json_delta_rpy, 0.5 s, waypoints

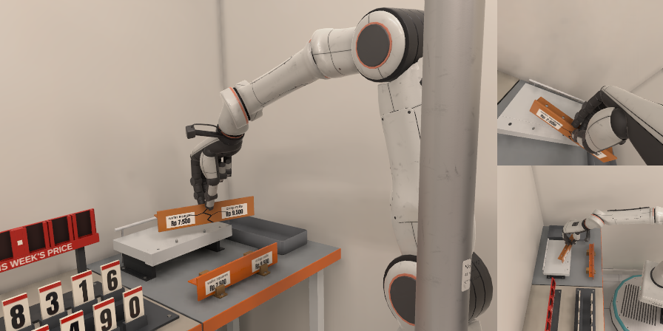R 694 43 159, 8 1 -100, 100 -6 8, 0, tips 21 56 176, 33 76 177, 8 75 178, -15 60 80, -31 60 72. Camera -350 569 474, 83 -52 -19, -53 -84 -4

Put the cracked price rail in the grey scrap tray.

{"arm": {"position": {"x": 34.5, "y": -79.4, "z": -6.8}, "rotation": {"roll": -0.8, "pitch": 0.3, "yaw": -33.7}, "thumb": {"thumb_x": 3.4, "thumb_y": 24.7, "thumb_z": -9.6}, "index": {"index_x": -2.4, "index_y": -12.0, "index_z": -4.9}, "middle": {"middle_x": 0.0, "middle_y": -12.6, "middle_z": -6.5}, "ring": {"ring_x": -0.3, "ring_y": 0.4, "ring_z": -0.1}, "little": {"little_x": 0.7, "little_y": 0.0, "little_z": -0.2}}}
